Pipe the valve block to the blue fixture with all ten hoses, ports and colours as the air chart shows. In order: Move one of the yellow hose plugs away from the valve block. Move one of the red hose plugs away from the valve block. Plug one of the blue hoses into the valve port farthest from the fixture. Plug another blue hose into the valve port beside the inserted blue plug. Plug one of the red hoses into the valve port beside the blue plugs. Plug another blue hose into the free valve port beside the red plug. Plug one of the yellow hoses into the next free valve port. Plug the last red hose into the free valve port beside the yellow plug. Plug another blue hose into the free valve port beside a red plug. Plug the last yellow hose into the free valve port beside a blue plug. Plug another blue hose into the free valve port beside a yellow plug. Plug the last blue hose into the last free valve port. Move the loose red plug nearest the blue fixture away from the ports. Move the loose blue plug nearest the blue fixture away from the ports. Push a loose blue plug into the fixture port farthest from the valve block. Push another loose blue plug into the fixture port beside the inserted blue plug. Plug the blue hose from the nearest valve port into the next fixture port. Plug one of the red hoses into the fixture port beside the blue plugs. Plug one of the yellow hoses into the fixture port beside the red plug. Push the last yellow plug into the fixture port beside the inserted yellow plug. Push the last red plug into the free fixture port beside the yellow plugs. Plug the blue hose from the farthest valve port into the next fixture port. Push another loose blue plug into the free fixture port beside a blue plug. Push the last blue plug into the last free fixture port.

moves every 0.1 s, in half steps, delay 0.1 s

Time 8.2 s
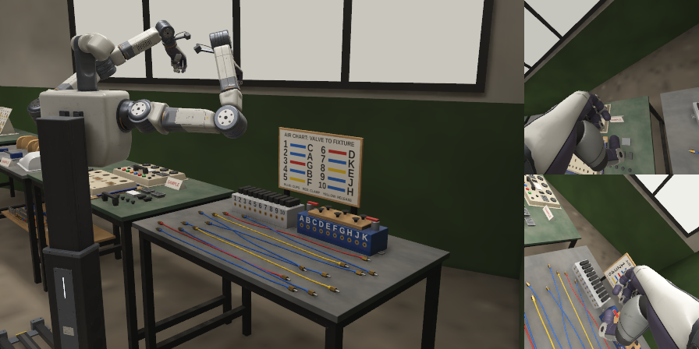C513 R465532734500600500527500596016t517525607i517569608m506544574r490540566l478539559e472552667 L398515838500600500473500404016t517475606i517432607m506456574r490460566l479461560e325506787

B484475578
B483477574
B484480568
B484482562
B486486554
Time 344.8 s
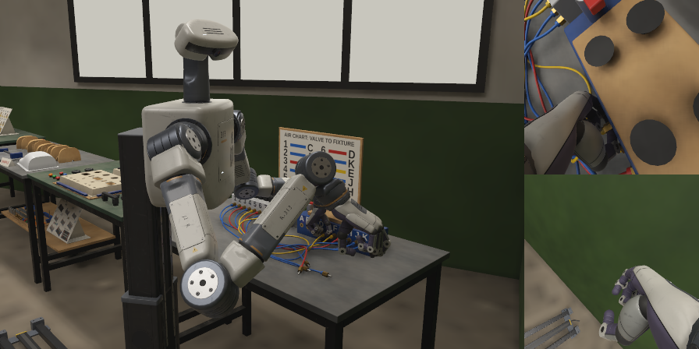C513 R554605492500600500598500481016t517525606i517569608m506544574r490541566l478540560e475609464 L564677716542584466563446444001t516464606i519442607m506455563r490457556l478459551e483613688

L513494514463492469500t507474481i506525481
L513496512504494509500
L516496511538494542500
L515494513509496513500
L515494515468498468500t506474482i506525482
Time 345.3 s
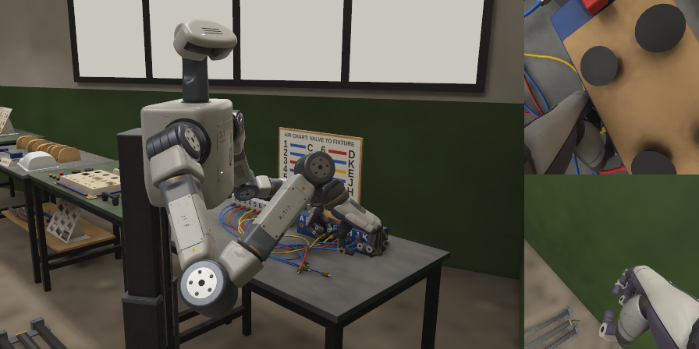C513 R553605492500600500598500481016t517525606i517569608m506544574r490541566l478540560e475609464 L566677717549579463564439454001t515464606i518442607m506455563r490457556l478459551e484613688

L512494516493502490500
L510494515535504529500
L513498512515506506500
L512500510473506463500i506526480e475504501
L507498512470504460500
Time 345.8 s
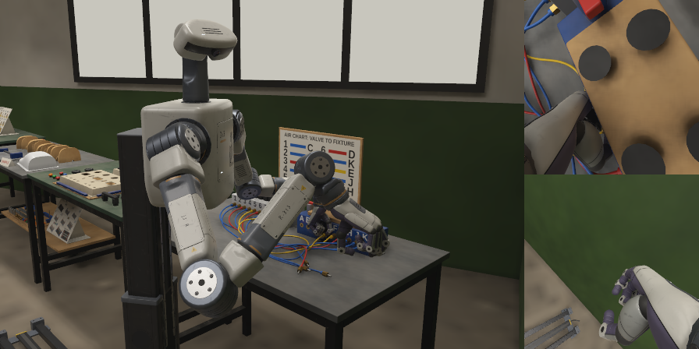C513 R554605492500600500598500481016t517525606i517569608m506544574r490541566l478540560e475609464 L567677718549579463563438453000t512463604i518441608m506455563r490457556l478459551e485613688

L507498512487502482500
hold
hold
hold
L503498505503504497500
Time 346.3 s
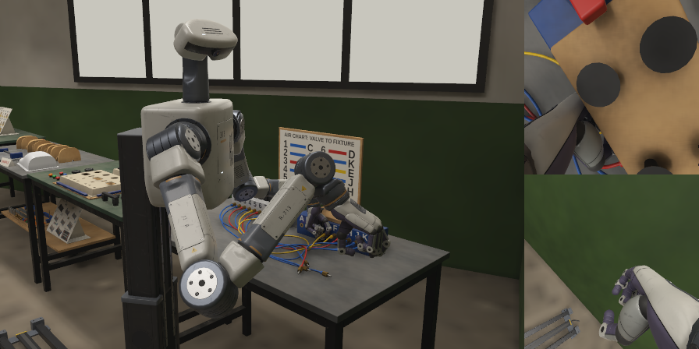C513 R554605492500600500598500481016t517525606i517569608m506544574r490541566l478540560e475609464 L567676718561563452551422463000t512463604i518441608m506455563r490457556l478459551e481614688

L498498499506506493500
L495500496506508493500t510476484i507526479
L491500495
hold
hold
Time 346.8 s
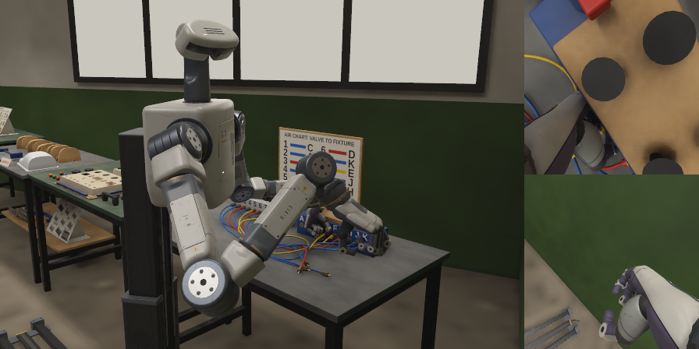C513 R554605493500600500598500481016t517525606i517569608m506544574r490541566l478540560e475609464 L566676717561562452547422459000t514463605i518442608m506455563r490457556l478459551e477615687

L496500499
hold
hold
L507498506504498507500
L511498512508496515500
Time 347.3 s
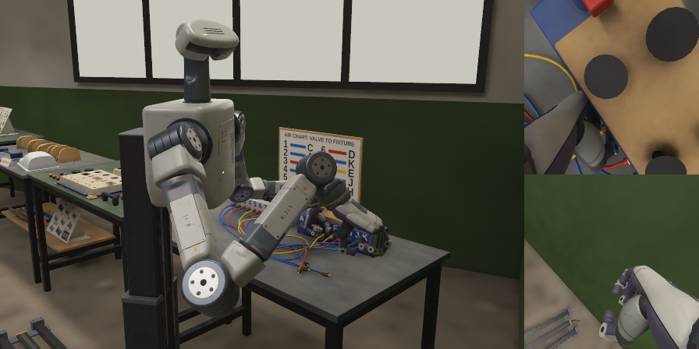C513 R554605493500600500598500481016t517525606i517569608m506544574r490541566l478540560e475609464 L566676717561562451547422459000t515464605i518442608m506455563r490457556l478459551e477615687

L508498509511500512500
L500500506513506504500t506481489i505521485
L500500506509506498500t502493497i501509496
Lt500501500i500499500
Lt500503501i500497500
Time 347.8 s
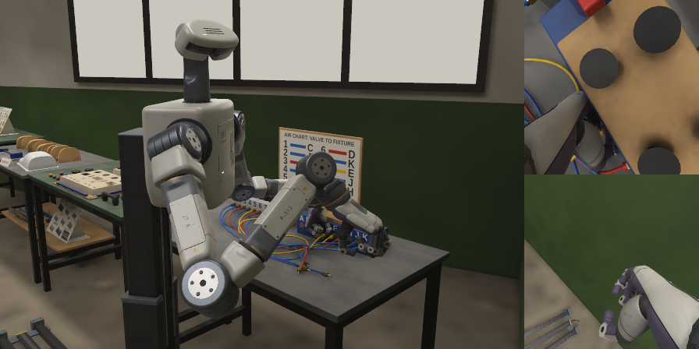C513 R554605492500600500598500481016t517525606i517569608m506544574r490541566l478540560e475609464 L566676717556570456552429452001t514464605i518442608m506455563r490457556l478459551e479614688

Lt500504500i499495499
Lt502510500i499491499m500501505r500502504l500501504
Lt503510500i499493499m500502507r500501503l500501503
Lt503507501m500502508r500502507l501502506
L497498495t502500501i500500499m500500506r500501504l501501503
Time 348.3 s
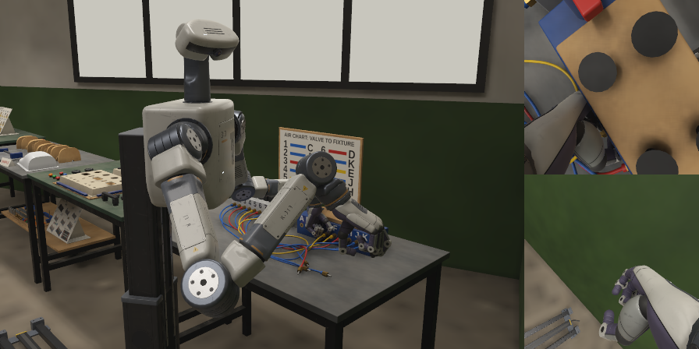C513 R554605493500600500598500481016t517525606i517569608m506544574r490541566l478540560e475609464 L566676718556570457551429452015t515474606i517432608m506457567r490458559l478459553e479614688

L487500486i500501500m500499505r500500504
L479500479r500500502l500500502
L482500482r500500502
Lr500500502
Lr500500502l501500502
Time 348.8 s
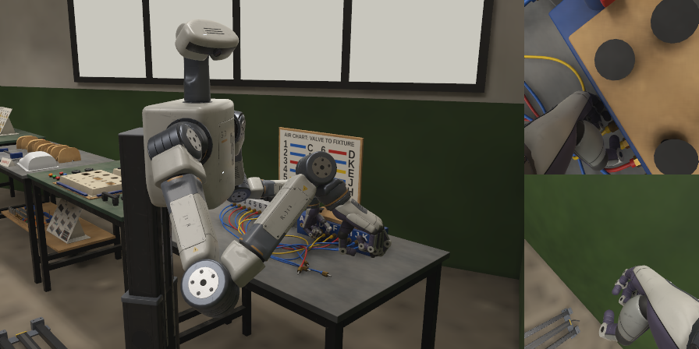C513 R554605493500600500598500481016t517525606i517569608m506544574r490541566l478540560e475609464 L563676715556570457551429452015t517474607i517432608m506456574r490459564l478461558e475615687

Lr500501501
Lr500501501
hold
L501500504493500494500
L502500509479500479500
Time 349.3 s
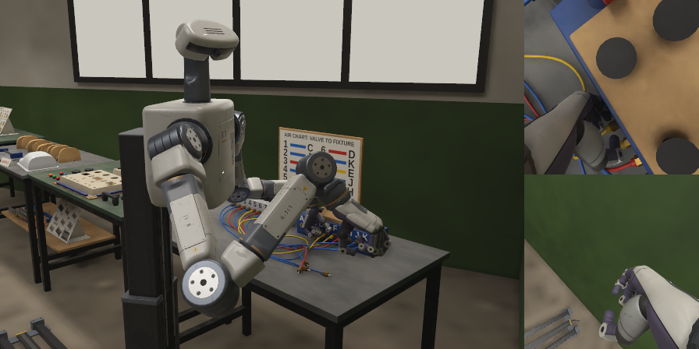C513 R554605493500600500598500481016t517525606i517569608m506544574r490541566l478540560e475609464 L563676715556570456551429452015t517474607i517432608m506456574r490460566l479461560e474615687

L502500509476500476500t501495500i501505500
L501500504487500488500
Lt500495500i500505500
Li500505500
L500500500500498500500i501505500
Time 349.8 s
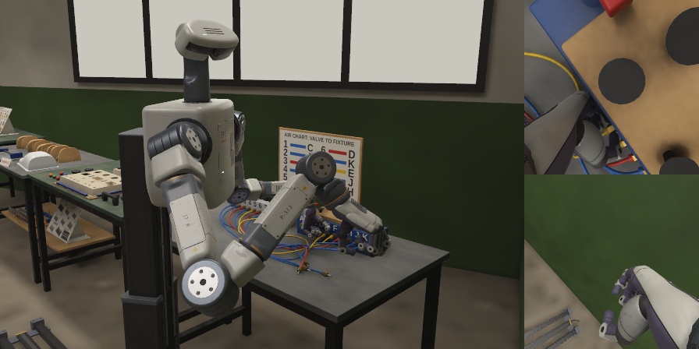C513 R554605493500600500598500481016t517525606i517569608m506544574r490541566l478540560e475609464 L564675716564557448542418462008t518469607i518437608m506456574r490460566l479461560e474616686

Lt500499500i501505500
Lt500497500i500505500
Lt501496497i501505497
Lt502485491i503514490m500500497r500500498l500500498
L500500500t503476484i505521483r500500497
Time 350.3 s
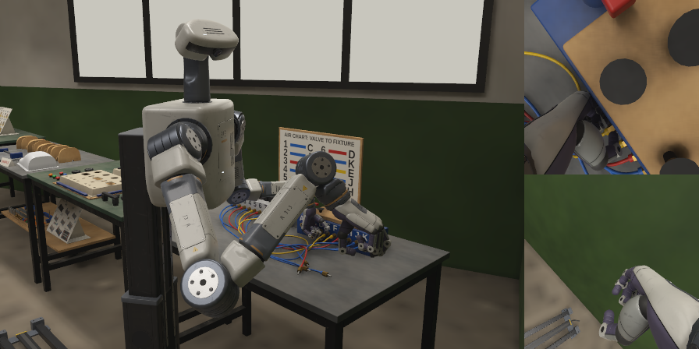C513 R554605493500600500598500481016t517525606i517569608m506544574r490541566l478540560e475609464 L564675716564557449542418462004t517468607i518442609m506456574r490460566l479461560e474616686

Lt503475483i505523481m500500497l501500497
Lt503474484i506525481m500500497r500500497
Lm500500497r500500497l501499497
Li506526480m500500497
Lt504475483i506526479m500500497r500500497l500500498
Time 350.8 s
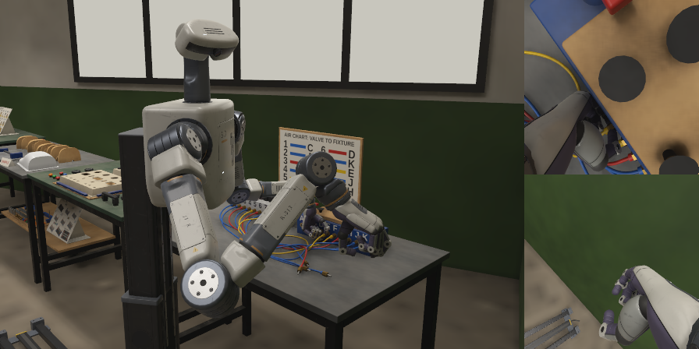C513 R554605493500600500598500481016t517525606i517569608m506544574r490541566l478540560e475609464 L564675716564557449542418462001t518465605i518442608m506456569r490460562l479461556e474616686

L501500504499500502500m500500497l500500498
L506500508498496508500m500500497r500499497l500500498
L509500511497494510500
L511498513496494507500m500499498r500499498l500499498
L513498512512494522500
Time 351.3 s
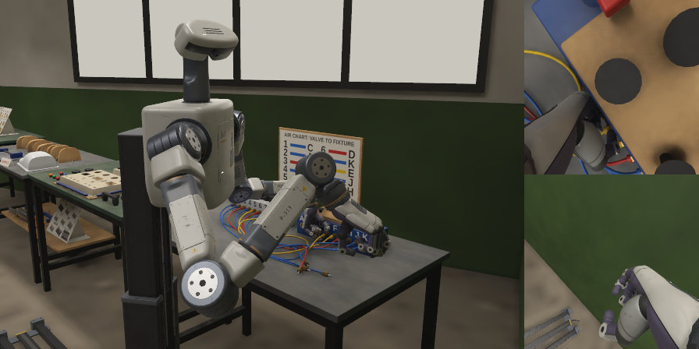C513 R554605492500600500598500481016t517525606i517569608m506544574r490541566l478540560e475609464 L564676716563559449546419464000t516464605i518442608m506456565r490459558l479460553e477615686

L516496511542494551500
L515496513533494538500t507476484m500499499r499499499l500499499
L513496514482496484500
L510496515474500474500
L510498515520502516500
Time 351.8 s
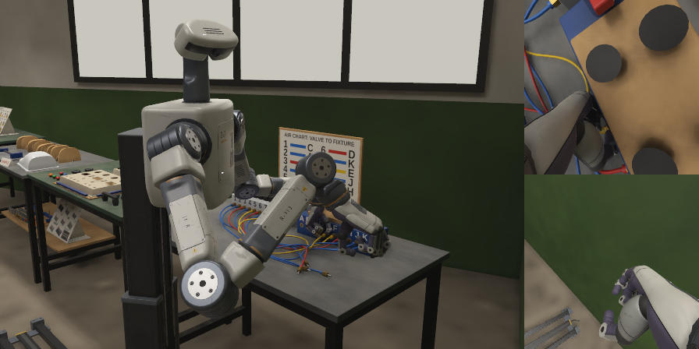C513 R554605492500600500598500481016t517525606i517569608m506544574r490541566l478540560e475609464 L565676717553573458561432460000t514464605i518442608m506455563r490458556l478458551e482613688

L513498514531504523500
L513500512491504481500
L511500513466504457500
L510500515477502471500
hold
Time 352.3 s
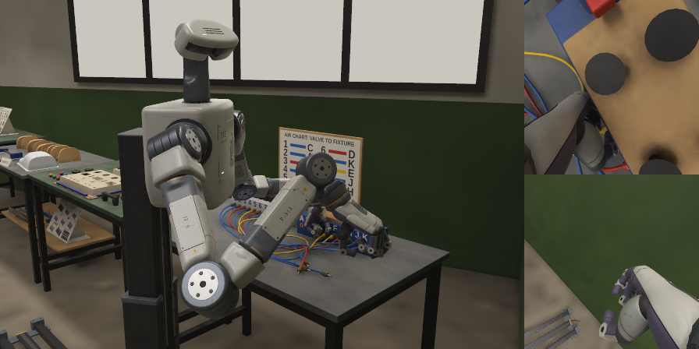C513 R554605492500600500598500481016t517525606i517569608m506544574r490541566l478540560e475609464 L565676717559567454554425461000t513464605i518442608m506454563r490458556l478458551e480614688

hold
hold
hold
L512496510525498530500
L514494508542494551500e550472521
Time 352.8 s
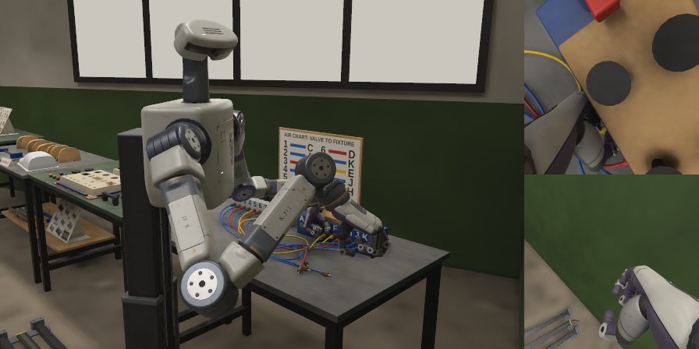C513 R553605492500600500598500481016t517525606i517569608m506544574r490541566l478540560e475609464 L565676717561563452552422464000t513464605i518442608m506454563r490458556l478458551e479614688

L514496510505496512500e520486512
L511496513466500465500e482504499
L506498514496506486500
L508498515539510524500
L511500512518508503500
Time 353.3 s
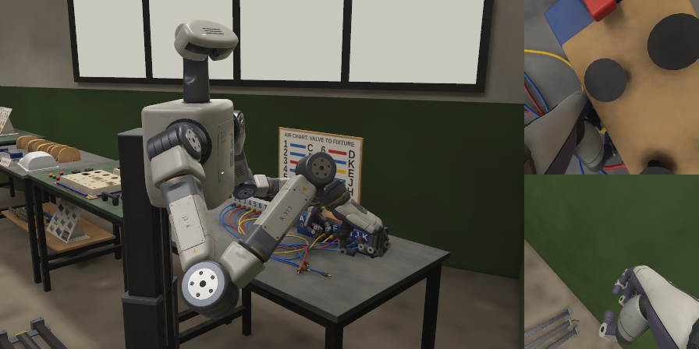C513 R553605492500600500598500481016t517525606i517569608m506544574r490541566l478540560e475609464 L565676717555571456559430460000t513464605i518442608m506454563r490458556l478458551e481612689

L511504513473506463500
L508502515467504462500
hold
L511502513497500495500
hold
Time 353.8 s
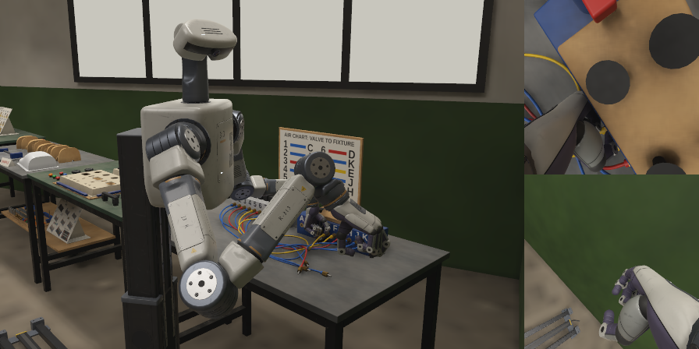C513 R553605492500600500598500481016t517525606i517569608m506544574r490541566l478540560e475609464 L565676717561563451549422461001t513464605i518442608m506454563r490458556l478458551e478613689

L509500511
L504500507501502498500
L498500501501504496500
L495500496503504497500
L493500494
